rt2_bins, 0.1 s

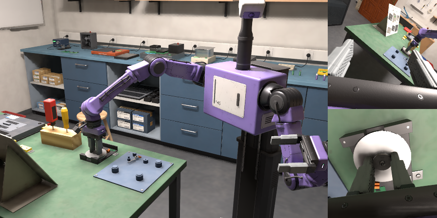R 645 -291 27, 0 0 -100, 42 -91 0, 30. L 368 456 257, 78 -62 -7, -56 -75 36, 94. Base. Camera 1106 973 698, -52 -79 -34, -84 55 0

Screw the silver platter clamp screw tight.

0 128 128 128 127 128 128 203 128 128 128 128 128 128 0 128 128 128
